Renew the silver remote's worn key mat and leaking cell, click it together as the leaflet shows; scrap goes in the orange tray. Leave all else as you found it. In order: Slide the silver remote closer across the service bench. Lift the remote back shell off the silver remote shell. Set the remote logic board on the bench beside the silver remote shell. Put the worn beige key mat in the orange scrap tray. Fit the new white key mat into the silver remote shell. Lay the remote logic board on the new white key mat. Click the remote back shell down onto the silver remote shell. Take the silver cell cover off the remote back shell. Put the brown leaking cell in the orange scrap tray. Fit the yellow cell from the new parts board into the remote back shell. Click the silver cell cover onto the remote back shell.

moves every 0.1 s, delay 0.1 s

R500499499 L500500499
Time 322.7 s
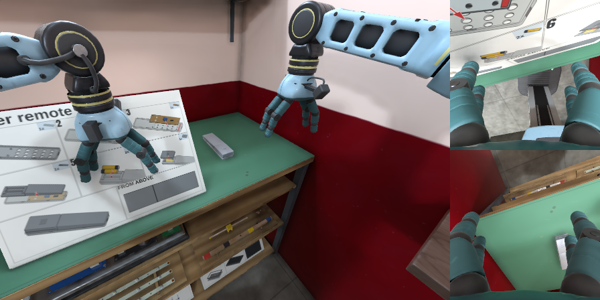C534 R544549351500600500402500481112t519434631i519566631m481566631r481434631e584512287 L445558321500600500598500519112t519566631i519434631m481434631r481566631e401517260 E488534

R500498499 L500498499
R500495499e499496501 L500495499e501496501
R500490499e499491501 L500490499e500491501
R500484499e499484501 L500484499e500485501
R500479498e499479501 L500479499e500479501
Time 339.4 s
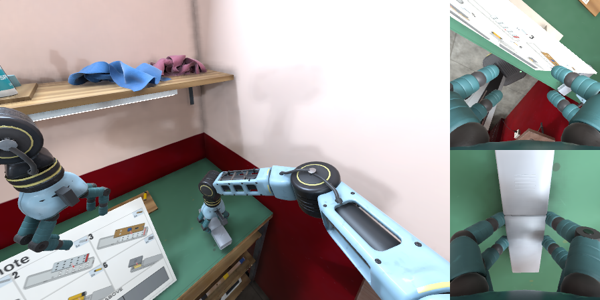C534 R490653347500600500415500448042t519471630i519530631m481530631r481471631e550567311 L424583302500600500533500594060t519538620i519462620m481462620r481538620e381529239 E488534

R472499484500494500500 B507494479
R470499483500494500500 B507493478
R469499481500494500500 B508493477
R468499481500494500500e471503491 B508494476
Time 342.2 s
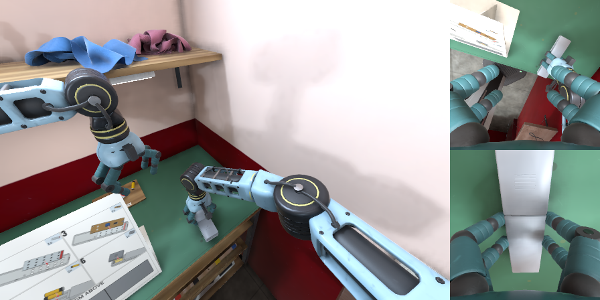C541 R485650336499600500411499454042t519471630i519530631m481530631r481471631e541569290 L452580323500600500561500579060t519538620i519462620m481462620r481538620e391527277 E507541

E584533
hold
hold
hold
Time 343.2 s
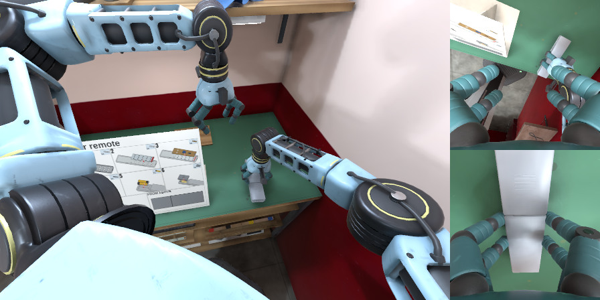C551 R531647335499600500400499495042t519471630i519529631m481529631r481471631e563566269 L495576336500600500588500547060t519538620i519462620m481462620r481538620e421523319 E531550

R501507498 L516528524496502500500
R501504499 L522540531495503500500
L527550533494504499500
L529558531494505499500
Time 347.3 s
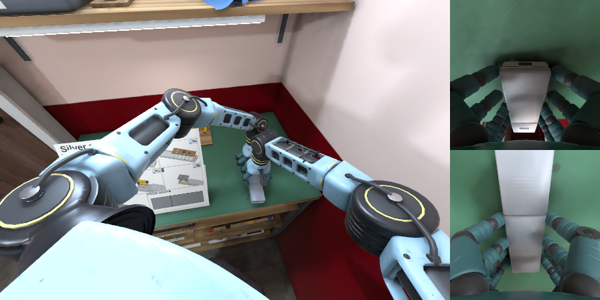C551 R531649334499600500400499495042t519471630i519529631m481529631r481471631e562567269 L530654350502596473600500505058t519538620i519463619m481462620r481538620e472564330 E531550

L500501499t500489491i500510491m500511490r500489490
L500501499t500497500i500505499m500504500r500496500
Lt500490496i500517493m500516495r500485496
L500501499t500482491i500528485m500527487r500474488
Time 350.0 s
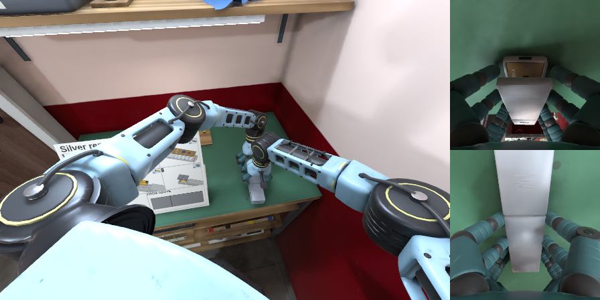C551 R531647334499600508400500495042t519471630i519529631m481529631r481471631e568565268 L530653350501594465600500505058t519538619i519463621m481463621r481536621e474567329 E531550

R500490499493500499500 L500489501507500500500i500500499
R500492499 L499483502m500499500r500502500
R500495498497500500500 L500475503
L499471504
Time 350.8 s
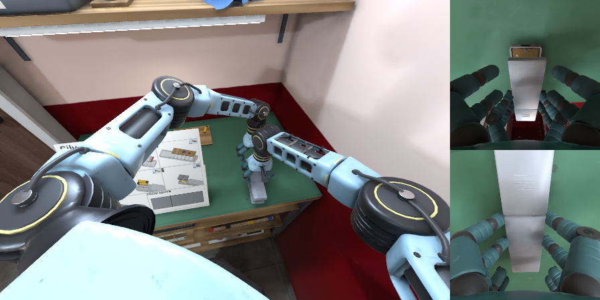C551 R532644334500600500400500495042t519471630i519529631m481529631r481471631e564565269 L530641353502596472600500505060t519538620i519462620m481463620r481537620e469557332 E531550

R558497503500499500500 L501499498501500501500
R566497502500497500500e530496492 L501501494504500501500
R565496500500494499500 L501502490508500501500
R556494497500488499500 L500503485511500500500
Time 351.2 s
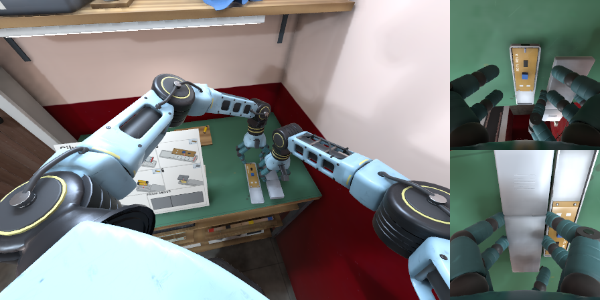C551 R550644335500600500400500493042t519471630i519529631m481529631r481471631e572564267 L530642352501597474600501505060t519538620i519462620m481463620r481537620e469556332 E531550

R544492494500482499500 L500504483512500500500
R533492492500479500500 L500504483512500500500
R525493492500480500500 L500505483512500501500
R516495493500486500500 L501505484512500501500e502494500
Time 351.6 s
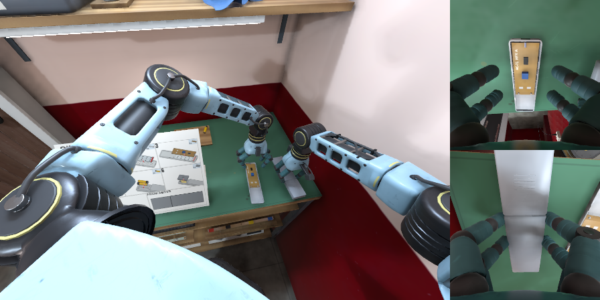C551 R564642334500600500403500474042t519471630i519529631m481529631r481471631e581563264 L530643348501599487600500505060t519538620i519462620m481463620r481537620e466551333 E531550

L501505485512500501500e502497500
L501503489
L500502493505500500500
hold
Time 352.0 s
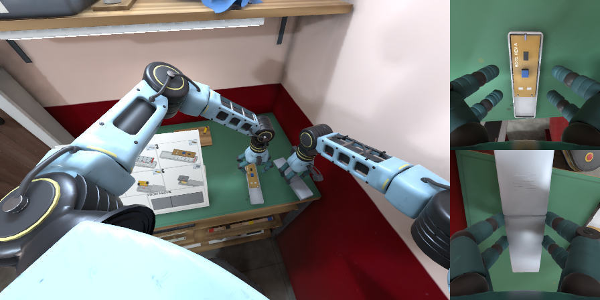C551 R567643333500600500406500465042t519471630i519529631m481529631r481471631e584563262 L530646344500600499600500505060t519538620i519462620m481463620r481537620e466550333 E531550

hold
R500499499
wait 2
L500502496t500487489i500512489m500512489r500488489
L500505494
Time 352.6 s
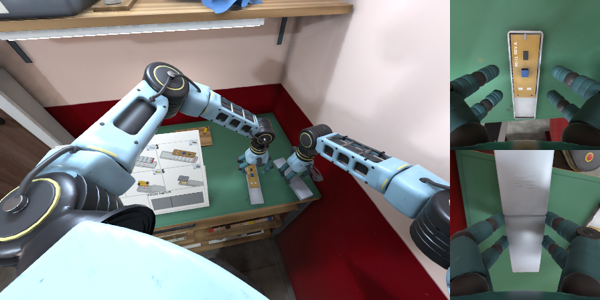C551 R567643333500600500406500465042t519471630i519529631m481529631r481471631e584563262 L530646344500600500600500505060t519538620i519462620m481463620r481537620e466550333 E531550

L500508492t500489491i500511491m500511491r500489491
L500509492t500491496i500509495m500508495r500492495
L500509492t500489499i500510498m500510498r500490498
L500509492t500495500i500510499m500510499r500490499
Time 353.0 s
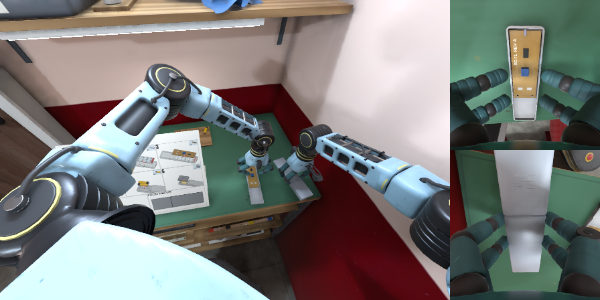C551 R567643333500600500406500465042t519471630i519529631m481529631r481471631e584563262 L530649342500600500600500505032t519524609i519475610m481475610r481525610e467551332 E531550

L500509492t500495500i500505500m500505500r500495500
L501509492t500499500i500501500m500501500r500499500
Rt500528491m500455476 L501509492t500495498i500504497m500504497r500496497
L500509492t500499500i500501500m500501500r500499500
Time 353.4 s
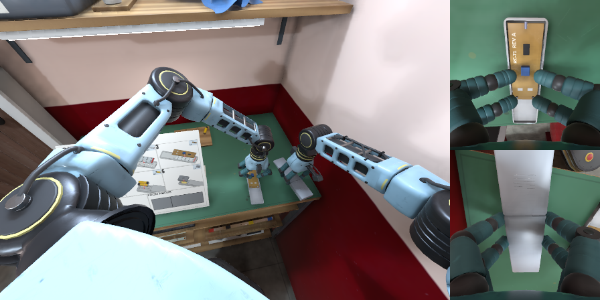C551 R567643333500600500406500465042t519471630i519529631m481529631r481471631e584563262 L530652340500600500600500505017t519516609i519483609m481483609r481517609e468553332 E531550

L500509493t500497498i500505497m500505497r500495497e501511500
L500510493t500501501i500499501m500499501r500501501e499514500
L500510495i500500501m500500501r500500501e498516500
L500509497t500501501
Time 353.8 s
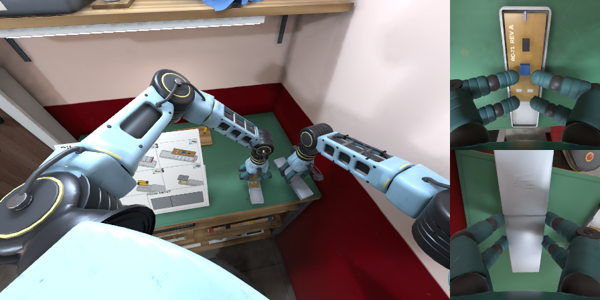C551 R567641333500600500406500466042t518471630i519529631m481529631r481471631e585562262 L531653338500600500600500505011t519514608i519486607m481486607r481514607e468553332 E531550

hold
hold
hold
L500500499
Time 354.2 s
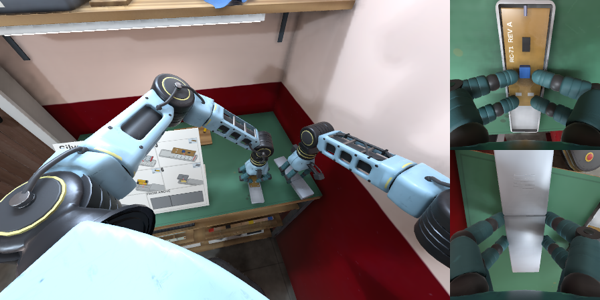C551 R567640333500600500406500466042t518471630i519529631m481529631r481471631e585561262 L531655337500600500600500505013t519515609i519485609m481485609r481515609e468556332 E531550

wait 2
Lt500495500i500505500m500505500r500495500
hold
Lt500495500i500505500m500505500r500495500
Lt500499500i500501500m500505500r500495500
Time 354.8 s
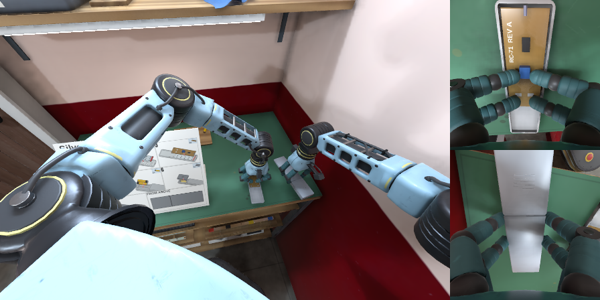C551 R567641333500600500406500465042t518471630i519529631m481529631r481471631e585561262 L531656337500600500600500505007t519511609i519488609m481488609r481512609e468556332 E531550

Lt500501500i500499500m500505500r500495500
Lm500505500r500495500
Lt500498499i500503499m500501499r500499499
Lt500496498i500505497m500502497r500498497
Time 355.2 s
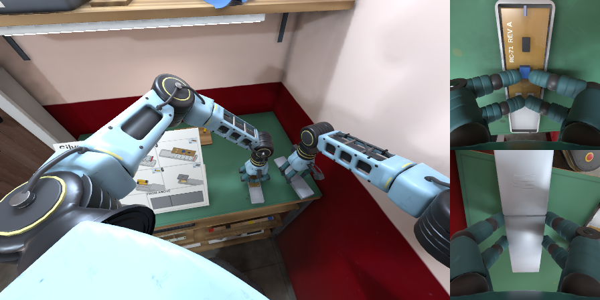C551 R567641333500600500406500465042t518471630i519529631m481529631r481471631e585561262 L531655337500600500600500505007t519511609i519488609m481493609r481507609e468556332 E531550

L499497499i500505497
L499492499
L497486498t500498499i500504498m500503498r500497498
L494479497t500497499
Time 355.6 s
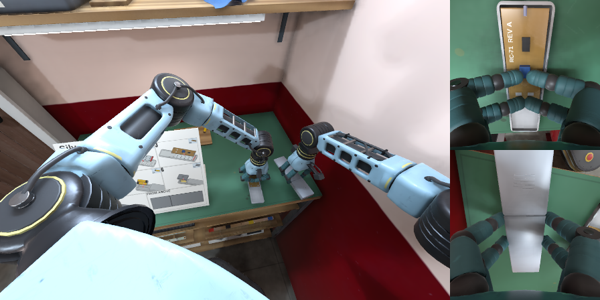C551 R567641333500600500406500465042t518471630i519529631m481529631r481471631e585561262 L530654338500600500600500505002t519509608i519490608m481494608r481506608e468556332 E531550

L483479496
L469484494
L458494492e461494505
L452504491e457503503
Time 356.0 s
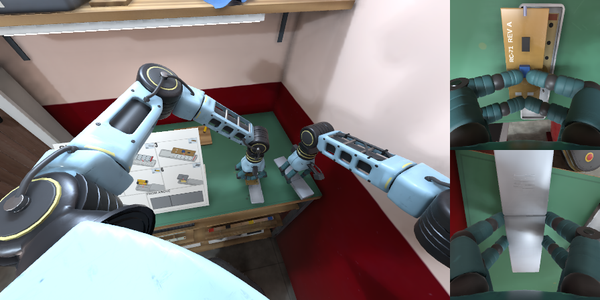C551 R567641333500600500406500465042t518471630i519529631m481529631r481471631e585561262 L524649337500600501600500505002t519509609i519490609m481494608r481506608e462551333 E531550

Re497502501 L458514492e464511501
L470523494e476518499
L483523496e490518499
L492516497
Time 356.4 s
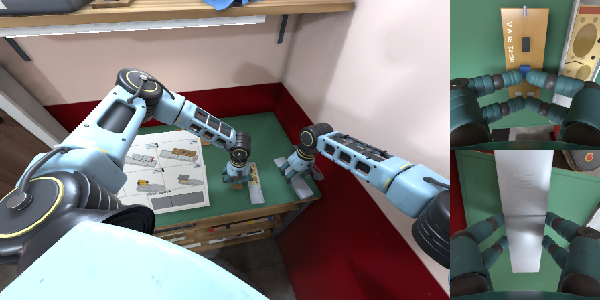C551 R567642333500600500406500465042t518471630i519529631m481529631r481471631e585562262 L512654335500600500600500505002t519509609i519490609m481494608r481506608e450554334 E531550

L497508498
hold
hold
hold
hold
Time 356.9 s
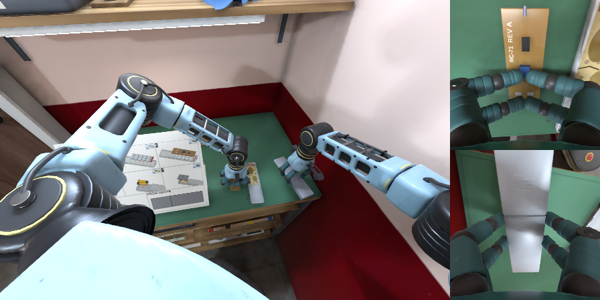C551 R567641333500600500406500466042t518471630i519529631m481529631r481471631e585562262 L511657335500600500600500505002t519509609i519490609m481494608r481506608e449556334 E531550

L500499499i500504498
L500497499t500499499i500501499m500501499r500499499
L500487499t500501500i500499500m500499500r500501500
L501475499500499500500t500504500i500497500m500497500r500503500
L504465500500493500500t500506500i500494500m500495500r500505500
L508463501500484500500t500515501i500485501m500483501r500517501
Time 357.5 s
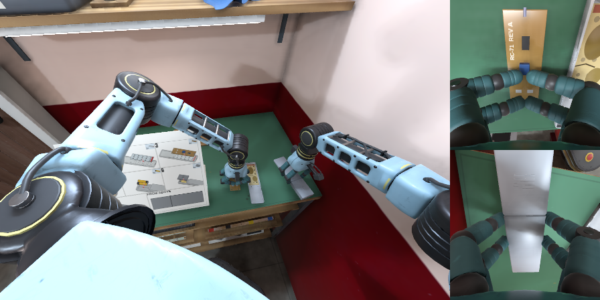C551 R567641333500600500406500465042t518471630i519529631m481529631r481471631e585562262 L511654335500600500600500505004t519510609i519489609m481492608r481508608e448555334 E531550

L516472505500469500500t500524510i500474513m500472512r500528512
L524484507500456500500t500529520i500467522m500468523r500532523
L529493509500446500500t500526519i500476518m500470520r500530520
L530498510500442500500i500486510e530503501
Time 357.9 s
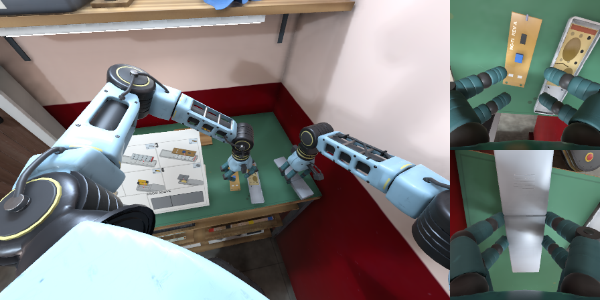C551 R567641333500600500406500465042t518471630i519529631m481529631r481471631e585562262 L515644336500600500594500533051t519534620i519466621m481469619r481531619e448552334 E531550

L530499510500440500500t500508504i500492504
L531499510500440500500
L530498510500441500500
L529499509500445500500i500499500
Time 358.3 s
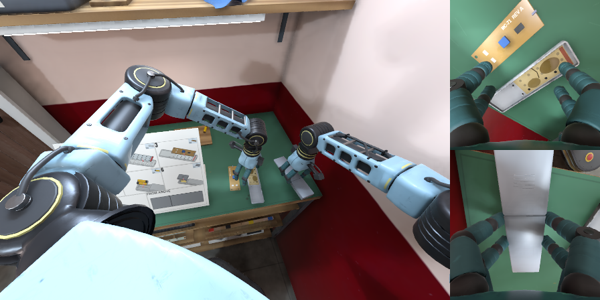C551 R567641333500600500406500465042t518471630i519529631m481529631r481471631e585562262 L525643340500600500555501584084t519551631i519450631m481450631r481550631e457552334 E531550

L523502508501454500500
L517504506501466499500
L510504503501479499500
hold
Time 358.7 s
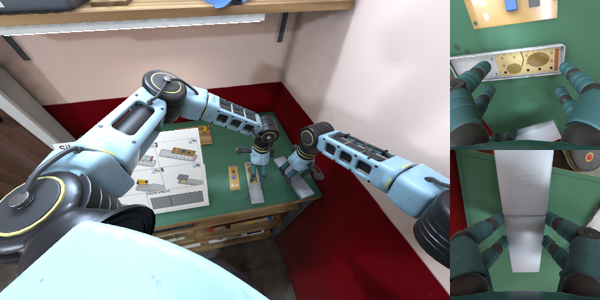C551 R567640333500600500406500465042t518471630i519529631m481529631r481471631e585562262 L533644343499600499503501600085t519551631i519449631m481449631r481551631e465554333 E531550

hold
hold
hold
L502507499
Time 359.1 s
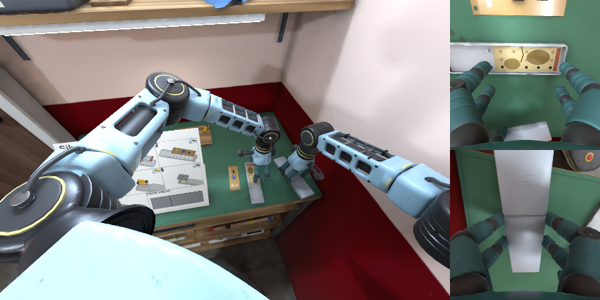C551 R567640333500600500406500465042t518471630i519529631m481529631r481471631e585562262 L534645343500600500494500600085t519551631i519449631m481449631r481551631e466555333 E531550

L503513499
L503517499
L502516499
L501513499
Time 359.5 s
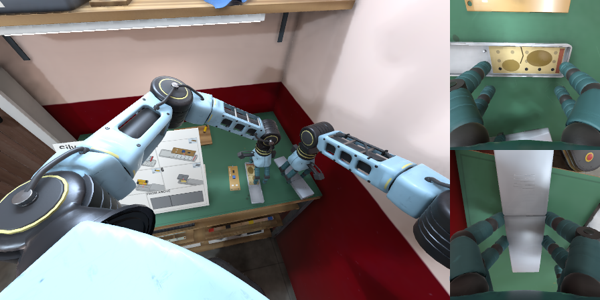C551 R567640333500600500406500465042t518471630i519529631m481529631r481471631e585562262 L535649343500600500494500600085t519551631i519449631m481449631r481551631e468557332 E531550

L500510499
hold
L499503499
hold
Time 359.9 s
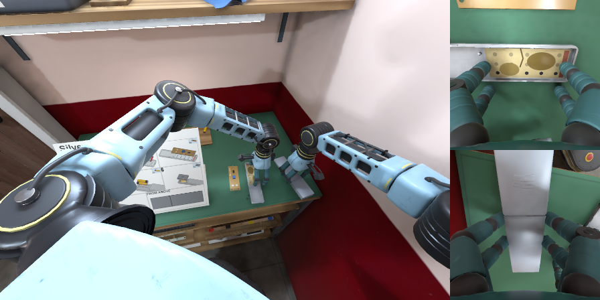C551 R567640333500600500406500465042t518471630i519529631m481529631r481471631e585562262 L535652343500600500494500600086t519551631i519449631m481449631r481551631e469559332 E531550

Lt500499500
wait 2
Lt500495500i500505500m500505500r500495500
hold
Lt500495500i500505500m500505500r500495500
Lt500499500i500506500m500503500r500497500
Lt500495501i500507501m500505501r500495501
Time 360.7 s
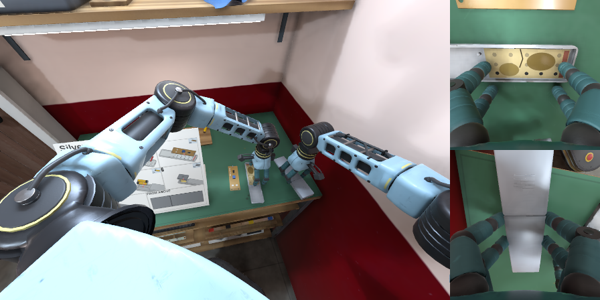C551 R567641333500600500406500465042t518471630i519529631m481529631r481471631e585562262 L535652343500600500494500600083t519549631i519450631m481454631r481546631e469559332 E531550

Lt500490501i500513501m500511500r500489500
L500498499i500513501
L500494498m500508500r500492500
L500487498t500490500i500511500
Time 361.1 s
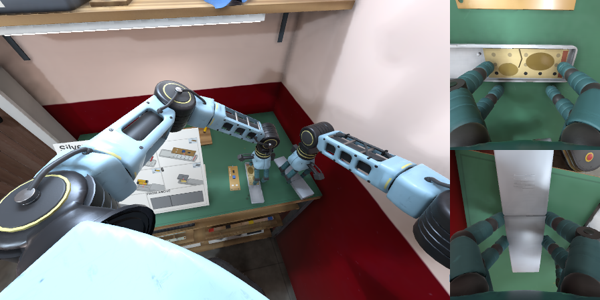C551 R567641333500600500406500465042t518471630i519529631m481529631r481471631e585562262 L535652343500600500494500600079t519548631i519453631m481463631r481537631e469559332 E531550

L500480499t500491500i500512500
L498476500500501500500
L496475502
L492477506500502500500
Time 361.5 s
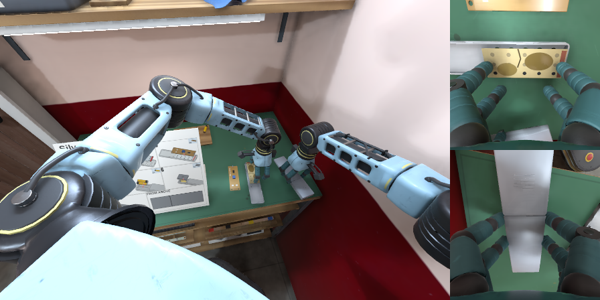C551 R567640333500600500406500465042t518471630i519529631m481529631r481471631e585562262 L535646343500600500495500600078t519547631i519452631m481466631r481534631e467557332 E531550

L487482512500503500500
L484488516500504500500
L481494518500505501500
L480497519500505501500
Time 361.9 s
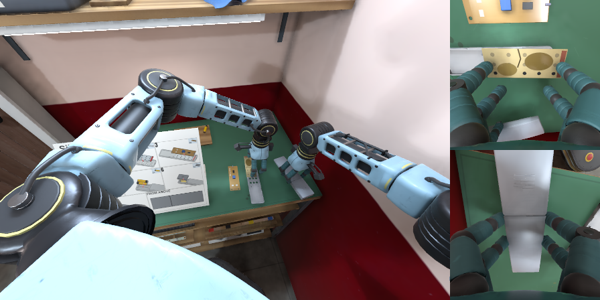C551 R567640333500600500406500465042t518471630i519529631m481529631r481471631e585562262 L531641347501600500498500600078t519547631i519452631m481466631r481534631e463553333 E531550

Rt500527492m500455475r500544476 L479498519500506501500
L479499519500505500500
L479499519500506500500e489498501
L479499518500505500500
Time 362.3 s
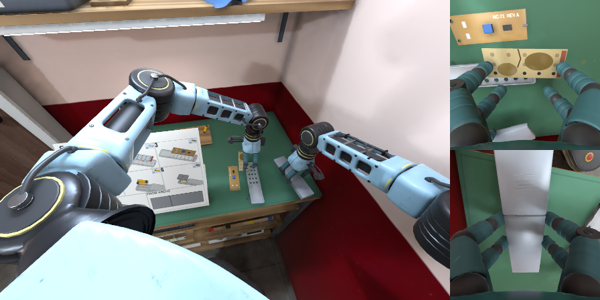C551 R567640333500600500406500465042t518471631i519529631m481529631r481471631e585562262 L525640354500600500504500600078t519547631i519452631m481466631r481534631e458553334 E531550

L479499518501506500500
L478499517501506500500
L477499517501506500500
L477499517500506501500
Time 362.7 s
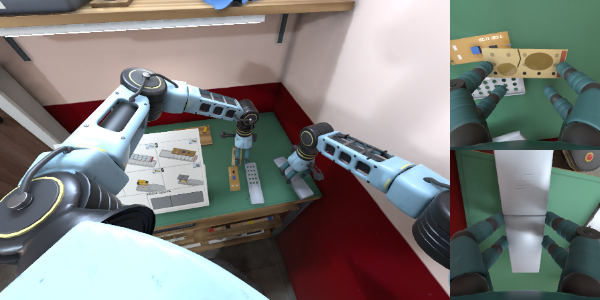C551 R567641333500600500406500465042t518471631i519529631m481529631r481471631e585562262 L518641360500600500511500599078t519547631i519452631m481466631r481534631e454553334 E531550

L477499517500506501500
L477499516500506501500
L476499515500506500500
L476499514500507500500
